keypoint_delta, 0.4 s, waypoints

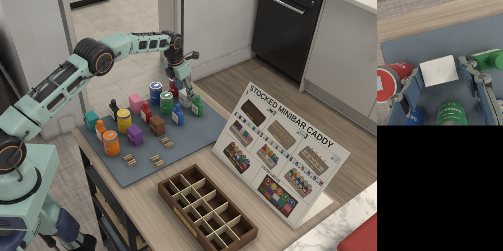R 7 955 1264, 21 96 17, 62 1 -79, 61. Base. Camera 1909, 1 67 74, 100 -2 0

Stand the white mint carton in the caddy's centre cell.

R500499500512501484487501516 B499500500
